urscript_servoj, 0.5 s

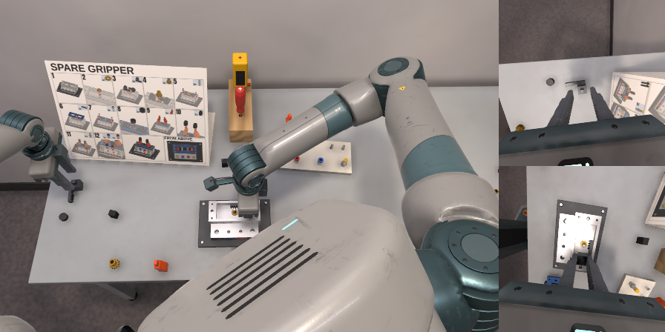R joints 68 27 -109 119 58 -76 26, 414 -81 69, 0 0 -100, 96 -29 0, 23. L joints 76 43 -108 77 85 -61 -65, 652 360 65, 0 0 -100, 98 -22 0, 42. Torso joints 929. Base. Camera 72 36 1053, 42 -15 -90, -31 -95 1
servoj([1.1953, 0.4643, -1.9056, 2.0719, 1.0159, -1.3213, 0.4588]) # right
rq_move(209) # right
servoj([1.3195, 0.7494, -1.8771, 1.3411, 1.4805, -1.0621, -1.1431]) # left
rq_move(171) # left
set_torso([0.929])
set_base([0.000, 0.000, 0.0000])

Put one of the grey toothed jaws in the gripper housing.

servoj([1.1964, 0.4635, -1.9045, 2.0714, 1.0210, -1.3227, 0.4577]) # right
rq_move(226) # right
servoj([1.2848, 0.7295, -1.8751, 1.3016, 1.4741, -1.0359, -1.1554]) # left
set_base([0.000, 0.000, -0.0001])
